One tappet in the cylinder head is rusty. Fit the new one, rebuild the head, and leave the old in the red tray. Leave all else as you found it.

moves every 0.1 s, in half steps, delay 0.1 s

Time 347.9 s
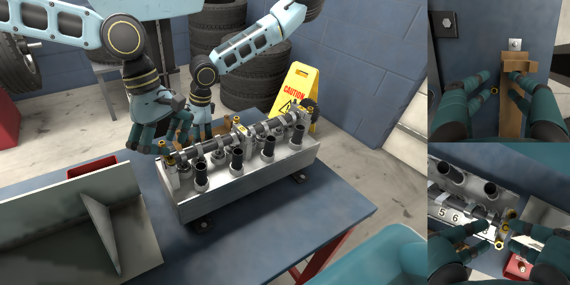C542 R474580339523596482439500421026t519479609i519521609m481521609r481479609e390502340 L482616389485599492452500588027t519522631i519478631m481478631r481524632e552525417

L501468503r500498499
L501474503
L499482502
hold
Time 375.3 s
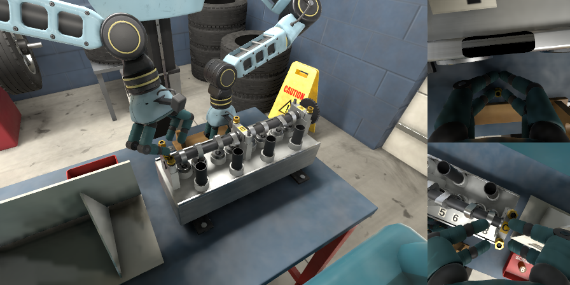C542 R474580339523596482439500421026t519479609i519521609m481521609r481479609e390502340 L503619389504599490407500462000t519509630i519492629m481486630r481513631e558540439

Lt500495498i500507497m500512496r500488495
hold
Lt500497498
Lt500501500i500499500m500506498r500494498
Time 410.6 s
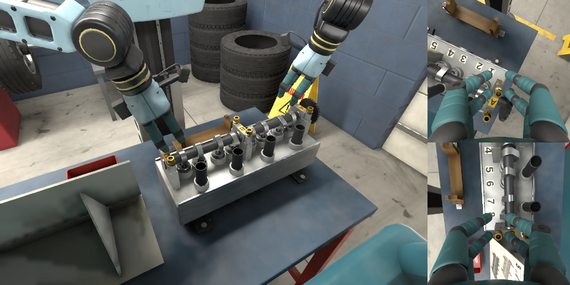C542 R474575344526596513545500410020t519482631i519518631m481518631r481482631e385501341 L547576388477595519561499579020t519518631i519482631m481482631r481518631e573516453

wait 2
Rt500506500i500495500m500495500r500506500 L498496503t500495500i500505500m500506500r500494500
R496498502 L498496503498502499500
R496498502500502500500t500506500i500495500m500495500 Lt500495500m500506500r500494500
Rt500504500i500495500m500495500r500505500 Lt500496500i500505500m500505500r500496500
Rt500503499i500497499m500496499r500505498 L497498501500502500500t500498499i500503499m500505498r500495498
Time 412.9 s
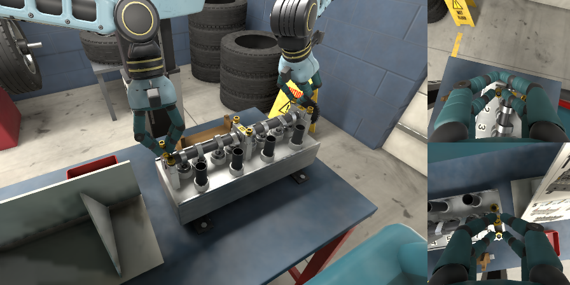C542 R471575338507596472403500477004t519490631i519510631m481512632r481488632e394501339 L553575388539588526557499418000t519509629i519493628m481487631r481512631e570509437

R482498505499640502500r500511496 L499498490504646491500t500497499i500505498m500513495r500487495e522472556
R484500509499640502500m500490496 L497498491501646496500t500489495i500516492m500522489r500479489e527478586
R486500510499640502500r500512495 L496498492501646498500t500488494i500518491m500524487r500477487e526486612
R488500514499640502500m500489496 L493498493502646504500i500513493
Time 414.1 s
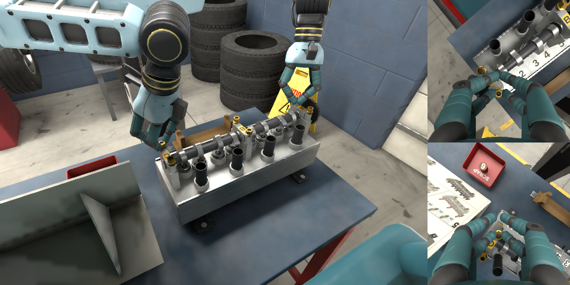C542 R466575345476596515554500584004t519490631i519510631m481512632r481488632e404512339 L549576382492595469404501529000t519507628i519495627m481488631r481512631e575501469

R510498509500632500500 L486496510504646501500t500498499i500504498m500514493r500485493e502494458
R507498507500596500500r500516493 L488496514502646501500t500505502i500494502m500505498r500495498e500496454
Rm500485494 L490496515500638500500t500506502i500493503m500504499r500496499e500500450
Rr500517493 L492498512499602502500e497496457
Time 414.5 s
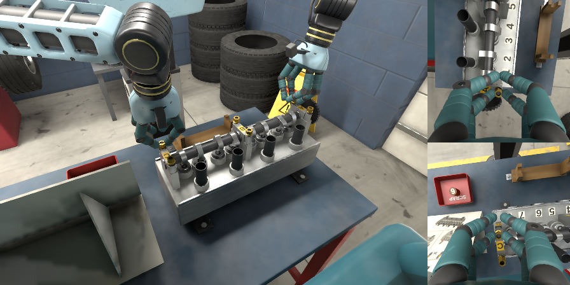C542 R468575346490596527594501533004t519490631i519510631m481512632r481488632e399513339 L547576384474596488456500590000t519509629i519493627m481487631r481512631e576500464

L496498507t500496499i500505499m500513495r500487495e499498473
Rm500484493r500517492 Lt500489495i500515492m500521489r500479489
Rr500518492 Lt500487494i500518490m500524487r500476487
Lt500492496i500513493m500523488
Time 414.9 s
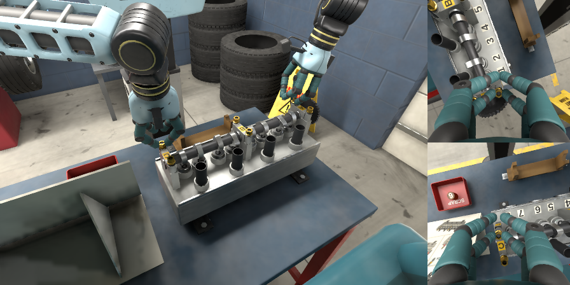C542 R469575346491596528596501528004t519490631i519510631m481512632r481488632e397513340 L546576385470595497489500599000t519507628i519495627m481488631r481512631e576499459

Rr500519491 Lt500498499i500503498m500514493r500485493
Rm500483493 Lt500505502i500494503m500504498r500495498
Rm500483492 Lt500506503i500493503m500503499r500496499
Rt500494500i500506500m500489493r500513492 Lt500505502
Rt500492500i500509500m500492494r500510493 Lt500504501i500495502m500502499r500498499
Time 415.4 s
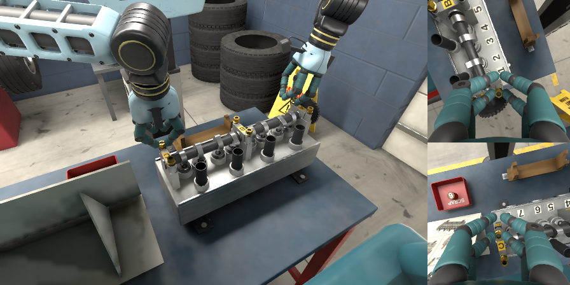C542 R469575346491596528596500528004t519490631i519510631m481512632r481488632e397513340 L546576385470595497489500599002t519510629i519492628m481487631r481513631e576499459

Rm500493494r500509493 Lt500505501i500493502m500498500r500502500
Rm500494495r500508494 Lt500506501i500492502m500495500r500505500
R497496501500498500500i500502500m500495496r500507495 L496496502501498498500m500495500
R497494501500496500500m500496497r500506496 L499494502501496498500
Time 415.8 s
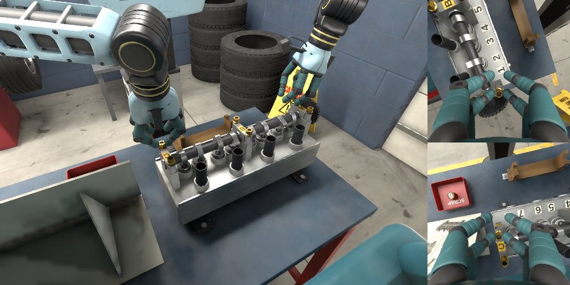C542 R468575346491596528596500528020t519482631i519518631m481513629r481488629e397513340 L546576385470595497489500599015t519516631i519485631m481486631r481515631e576499459

R497490501500490500500m500497498r500505497 L499492502500490500500
R497488501500476500500m500497498r500503498 L500490500500476500500
R496486499500454500500m500498499r500502499 L499488497498454499500
R492488497500422500500m500500501r500499501 L502488494498422499500
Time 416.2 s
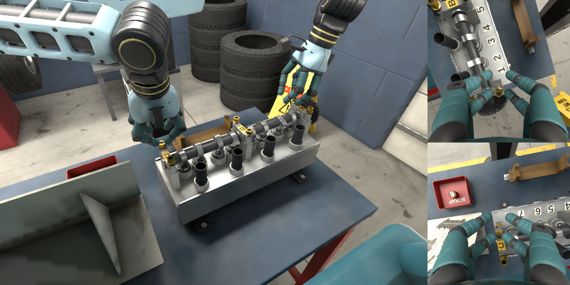C542 R468574346490596528594500534021t519482631i519518631m481513628r481489627e398513339 L546575385471596496483500599021t519519631i519481631m481482631r481518631e576499460

R487490494500392500500m500505503r500494503 L504490491500392500500
R487494491500372500500m500506503r500492504 L507494490500372500500
R489496488500362500500m500505502 L508496491497362501500
R493498486500360500500 L511496495491358503500e496498531
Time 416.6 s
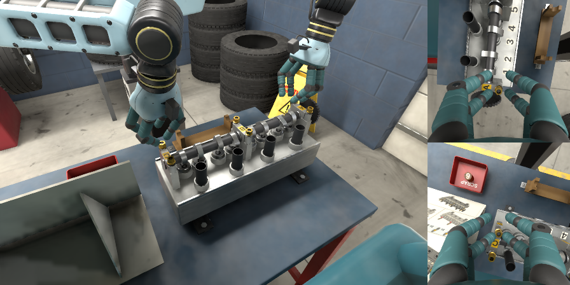C542 R467573345480596521572500570021t519482631i519519631m481514629r481487629e403511339 L547573384476596484444500583021t519519631i519481631m481482631r481518631e576499465

R496498485500358500500m500502501 L511496498482358505500
R497498486500358500500 L511494502475358505500i500501500
R500498486498358499500 L508494506473358501500
R503498488498360499500 L507494507472358495500
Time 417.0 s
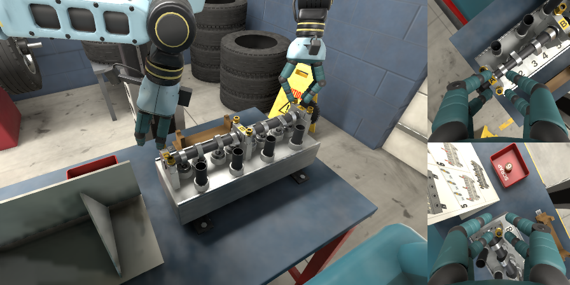C542 R466573342471596498491500600021t519482631i519519631m481518631r481482631e406509339 L550573382498594466400501508021t519519631i519481631m481482631r481518631e575500471

R506498487498360499500e482472498 L507494507473358489500
R509500490499358502500 L504496508479358488500
R511500491499358502500 L503496507486358488500e493510370
R512498493500358500500 L502496508492358490500
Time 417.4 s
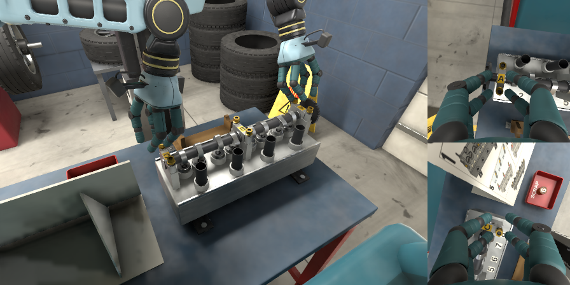C542 R467573339482596477422500563021t519482631i519519631m481518631r481482631e403505338 L553573384531588465424500435020t519519631i519482631m481482631r481518631e576502464

R513498499500360500500 L499496509497358493500
R512498503500358500500 L497496512501358496500e472516387
R513498506500358500500 L494498513503358499500
R512498511501358498500 L493498514500358507500
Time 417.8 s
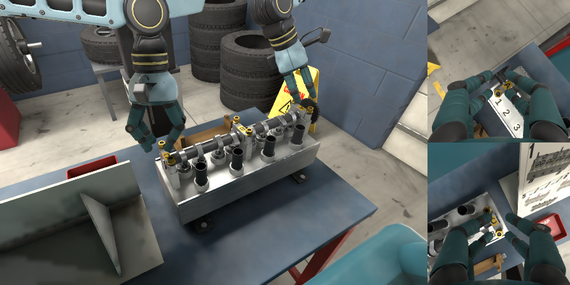C542 R470573338503596471401500488021t519482631i519519631m481518631r481482631e396502339 L554572385550586496494499400020t519519631i519482631m481482631r481518631e573504444

R512498511501358498500 L493500514494358516500
R510498514501360498500 L493500514488358518500
R509498516501360498500e464492510 L492500516483358518500e499516504
R505498518501360498500e477492506 L489500512478358514500e506506516
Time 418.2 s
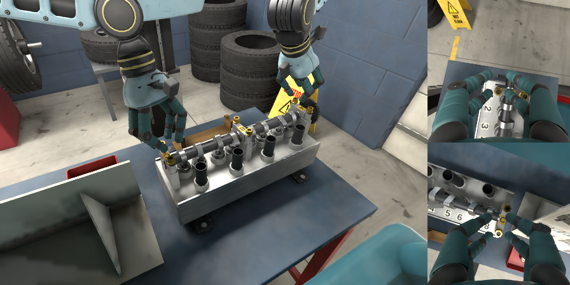C542 R473573340522596483440500420021t519482631i519519631m481518631r481482631e387501340 L553572388533589530568499426020t519519631i519482631m481482631r481518631e571508438

R502498516501358498500 L488502511474358509500e515508549
R499502516501358498500 L486504507479358503500
R496504517501360498500 L485506504486362500500
R494510516501374498500 L486510500493374500500
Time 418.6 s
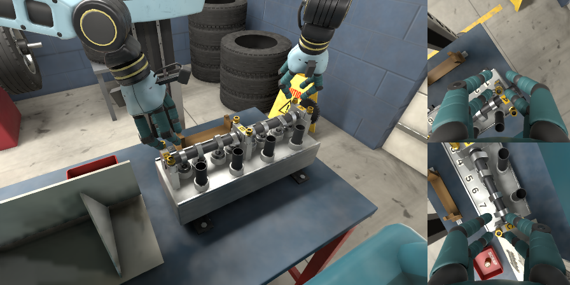C542 R473573343528596504515500401021t519482631i519519631m481518631r481482631e384500341 L550573390502595532600499498020t519519631i519482631m481482631r481518631e573509444

R494512513501392498500 L488512497497392501500
R493510510501422498500 L491510496499424502500
R494508506501450498500 L496506499499452502500
hold
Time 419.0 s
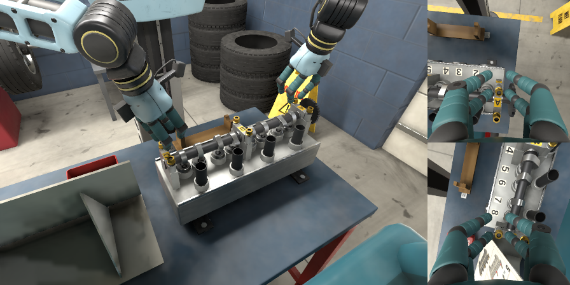C542 R473574345520596521571500429021t519482631i519519631m481518631r481482631e387502340 L548575389484596524582499558020t519519631i519482631m481482631r481518631e574511450

L496500502500490500500
hold
hold
L499500502
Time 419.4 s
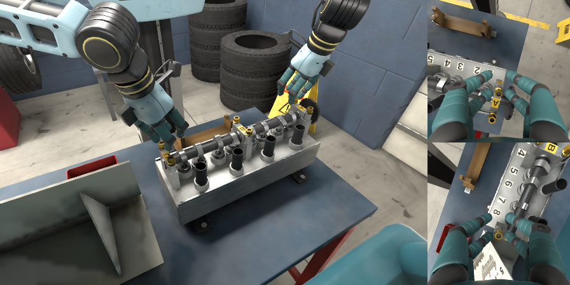C542 R472575346518596523578500437021t519482631i519519631m481518631r481482631e388503340 L547575389481596522575500566020t519519631i519482631m481482631r481518631e574511451

hold
Rt500505500i500495500m500495500r500505500 Lt500495500i500506500m500505500r500494500
R499498502500504500500
R499498502500506500500t500505500i500495500m500494500 Lt500495500i500506500r500494500
R499498502500506500500t500505500i500495500m500495500r500505500 Lt500495500i500504500m500505500r500495500
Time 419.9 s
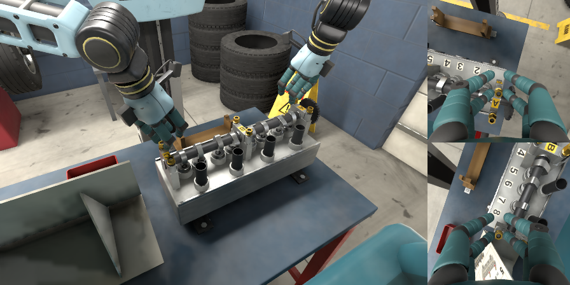C542 R472575346518596523577500437013t519486631i519515631m481515631r481486631e388503340 L547575389481596522575500566012t519515631i519487631m481485631r481514632e574511451

Rt500502499i500497499m500497499r500503499 Lt500498499i500503498m500503499r500496498
Rt500506497i500491496m500490495r500510496 Lt500495497i500510495m500510496r500489495
R499500502500504500500t500510495i500484492m500482491r500518491 L499498502500502500500t500491495i500517492m500517492r500481491
Rt500512494i500482490m500478489r500522489 L499498502500504500500t500488494i500519490m500521489r500477488
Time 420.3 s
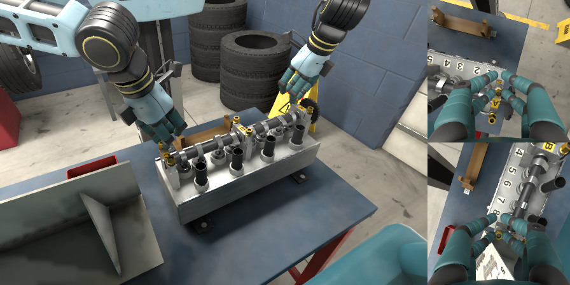C542 R472575346519596523576500435001t519491629i519508629m481512631r481487631e388503340 L548575389481596522575500566000t519510629i519494629m481487631r481512631e574511451

R499498502500512500500i500485492m500478488r500522488 L499498502500512500500m500522489r500477488
R500498500500524500500t500503499i500495498m500487494r500513494 L501498503498524499500t500496499i500506497m500513494r500486493
R502498497500552500500t500495502i500505502m500497499r500503499 L502498504498552499500t500504502i500495502m500503499r500496498
R503498492498590499500i500506502e482490505 L507498504498586499500t500504502i500494502m500502499
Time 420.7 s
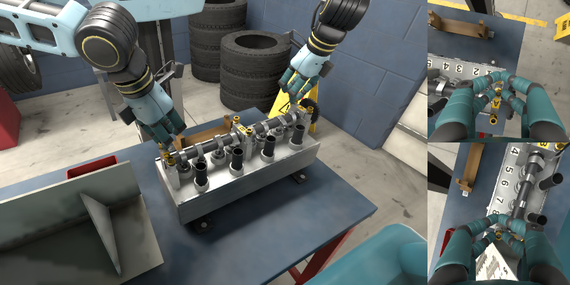C542 R473575345521596521570501429000t519493628i519505628m481512631r481488630e387503340 L548575389483596524580500559000t519509629i519497628m481488630r481512631e574511450

R503498488498624499500t500496501e481486504 L509498504504616501500m500503499
R502498487500642500500t500503498i500495497m500488495r500512495 L513498502511632502500t500496498i500505497m500511495r500487494
R500498486500648500500t500510495i500485492m500480490r500520490 L513496499517638500500t500490495i500515492m500520491r500478490
R496500485501650498500t500512494i500482491m500477488r500523488 L511496495521640495500t500488494i500518490m500522489r500476488e485484447
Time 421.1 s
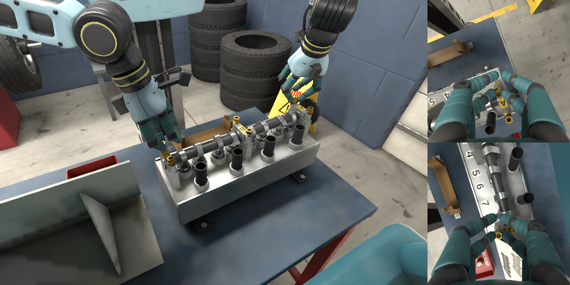C542 R474575343528596503511500401000t519491629i519507628m481512631r481488631e384501341 L550575390500595532600500501000t519509629i519495628m481487630r481512631e573511446

R493498486498652499500t500509496i500487493 L508494491522640488500t500494497i500510495m500518492r500481491e484484448
R489498488498652499500t500502499i500496498m500486494r500514494 L505494489523642484500t500501500i500501500m500508497r500490496e486484457
R488498489498652499500t500495502i500506503m500496499r500504499 L502494489518642481500t500505502i500494503m500502500r500496499e492484476
R484498492498652499500t500495502i500507503m500497499r500503499 L499496490512642482500i500494502m500503499e501482498
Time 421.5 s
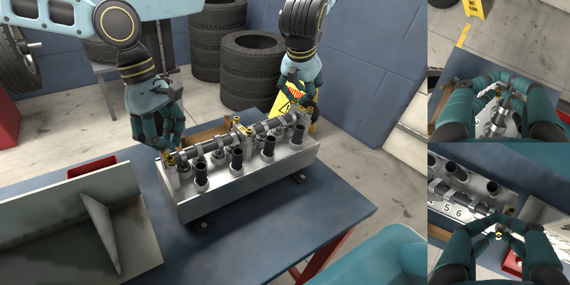C542 R473575340521596481433500426000t519493628i519505627m481512631r481488630e387501340 L553575388531590531571500430000t519509629i519496627m481487631r481512631e571509438

R483498496498654499500 L498498492507642486500e512474525
R481498499497654501500t500504499i500495498m500488495r500512495 L498498492504640491500t500495498i500506497m500512495r500487494
R482500502499652502500t500511495i500485492m500480490r500521490 L497498491501640496500t500489495i500516492m500520490r500479489
R484498506499652502500t500512494i500482490m500478488r500523488 L496498492499640497500t500488494i500518490m500523488r500477487
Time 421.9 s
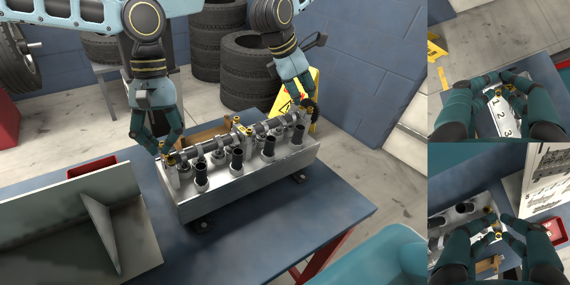C542 R470575338503596472400501492004t519489630i519510629m481512631r481487631e396503339 L554575386551586504509500400003t519512630i519492629m481487631r481512631e572505440

R484498509499652502500t500508496i500487493 L494498494502640501500t500494497i500510495m500519491r500481491
R487498513499652502500t500502499i500496498m500487494r500514494e542522502 L493498493507640507500t500501500i500499500m500509496r500491496
R487498515499652502500t500495502i500506502m500496498r500504498e532518502 L492500494514640512500t500505502i500494503m500503499r500497499
R490500518499650502500t500494502i500507503m500497499r500503499 L490500493518642512500
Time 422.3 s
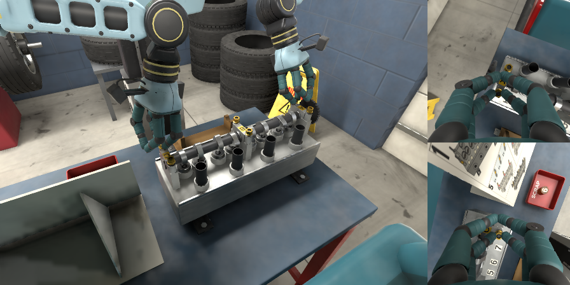C542 R466575340478596482437500577000t519493628i519505627m481512631r481488630e404507339 L552575383535588467428502430000t519509628i519496627m481487630r481512631e576503458

R495500518500652500500r500503499 L489500495521642512500t500501500i500499500m500507497r500492497
R498500518500652500500t500503499i500495498m500488495r500512496 L487500494523640508500t500493497i500510495m500516493r500483492
R500498517500652500500t500511495i500485492m500479490r500520490e496518502 L486500496521640505500t500487494i500517490m500522489r500476487e501484491
R503500517500650500500t500513494i500482490m500477488r500522488e479520503 L486498500517640500500
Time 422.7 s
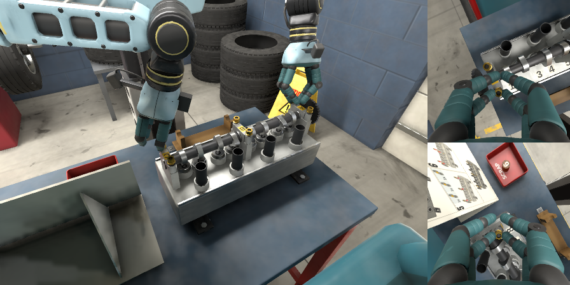C542 R466575343472596505517500599001t519490629i519508628m481512631r481488631e406511339 L550576382501594465400502503000t519509628i519496627m481488630r481512631e575501470

R509498516500650500500t500509496i500487493r500522489e467514502 L485498504511640498500t500494498i500509496m500518492r500481491
R510500514500650500500t500502499i500497498m500486493r500513494e459516504 L484496509506640499500t500501501i500499500m500508497r500490496
R510498509500626500500t500495503i500506503m500496499r500503499 L488496511503640499500t500505502i500493503m500502499r500496499
R506498506502580501500t500494502i500507503m500497499r500503499 L489496512502640501500
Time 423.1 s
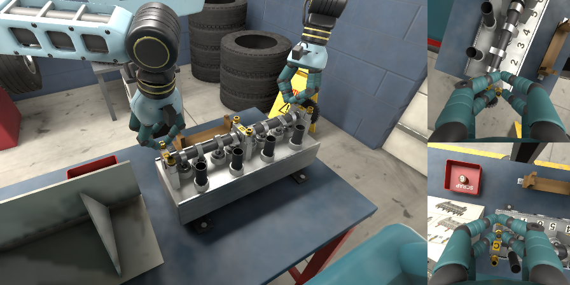C542 R468575346484596524585500553000t519493628i519505627m481512630r481488630e401513339 L547576383479596480432500573000t519509629i519496627m481487630r481512631e576499466

R502498504501538498500r500503499 L492498512501616503500t500501500i500499500m500507497r500492497
Rt500504498i500495498m500488495r500512495 L494498508501576503500t500493497i500510495m500516493r500483492
Rt500511495i500485492m500480490r500520490 Lt500488494i500518490m500523489r500476487
Rt500513494i500482491m500477488r500523488 Lm500522489
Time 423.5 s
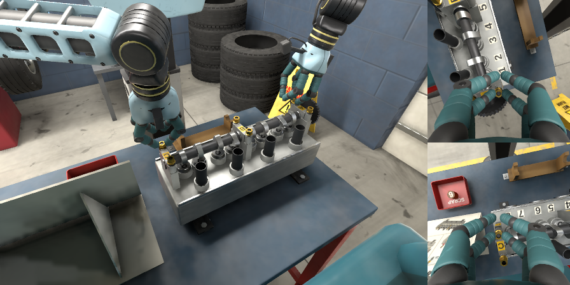C542 R469575346491596528595500530001t519491629i519508628m481512631r481487631e398514340 L546576385471596496485500599000t519509628i519496627m481488630r481512631e576499460

R499498502500500500500t500508496i500487493 Lt500494498i500509496m500518492r500480491
Rt500502500i500497499m500487494r500514494 Lt500501501i500499501m500508497r500490496
Rt500495503i500507503m500497499r500504499 Lt500505503i500493503m500502500r500496499
Rt500495502i500508503m500498499r500503499 Lt500505502m500502499
Ri500506502
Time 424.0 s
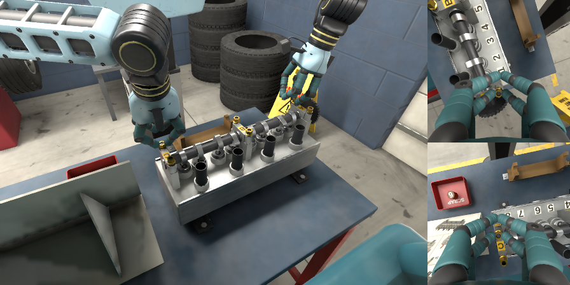C542 R469575346491596528595500530000t519492628i519505627m481511630r481487630e398514340 L546576385471595497488500599000t519509629i519496627m481488630r481512631e576499459

R496500502t500496500i500505501m500499499r500502499 Lt500503500i500496501m500501499r500497498
Rt500494501i500506502m500503500r500498500 L497498501500498500500t500504500i500493501m500498500r500502499
R496500502500498500500t500493501i500507501m500505500r500496500 Lt500505501i500491502m500495501r500505500
R497498501t500495501i500506501m500505500r500495500 L497496501t500504501r500505500
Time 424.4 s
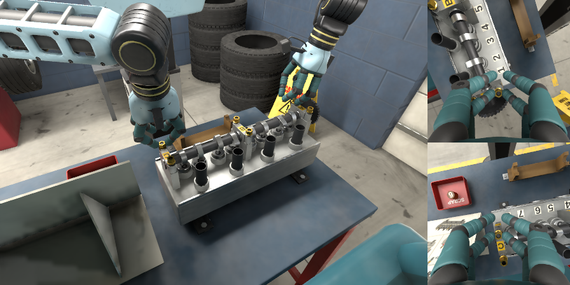C542 R469575346491596528595500530009t519487630i519512629m481513631r481486631e397514340 L546576385471596497487500599008t519514630i519490629m481486630r481513631e576499459

R497496501500496500500i500504501 L497494501500496500500i500495501
R497492501500492500500t500500501i500501500r500498500 L499492502500490500500
R496490499500476500500 L498490499500476500500i500499500m500499500
R493486500500454500500 L499488497500454500500
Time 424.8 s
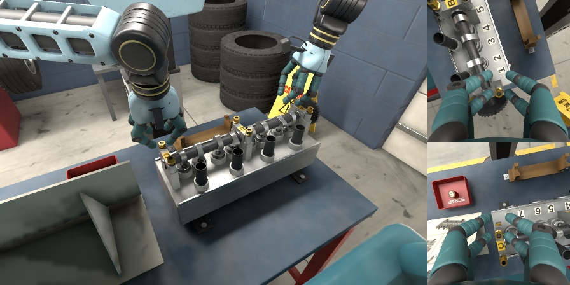C542 R468575346490596528595500532021t519481631i519518631m481518631r481481631e398514340 L546575385471595496485500599021t519519631i519482631m481482631r481518631e576499459

R491488496500420500500 L502488494498422499500
R489490495500392500500 L506490492500392500500e499494533
R488494492500372500500 L508494491500372500500e499492533
R491496489500362500500 L508494491497362501500
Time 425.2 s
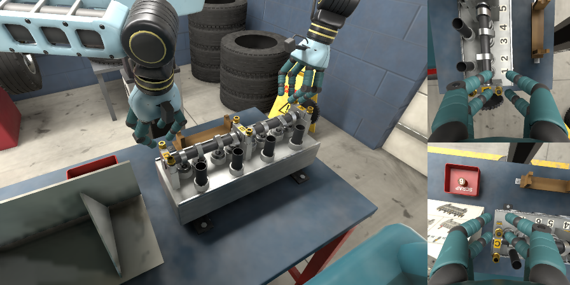C542 R467573345481596523577500564020t519482632i519518630m481518631r481481631e401513339 L547574384475596486450500587021t519519631i519481631m481482631r481518631e576499464

R493498486500360500500 L511496495491360503500
R494498484499358502500 L511496498482358505500
R497498486497358501500 L511496502476358503500
R502498487498358499500 L508494506473358501500
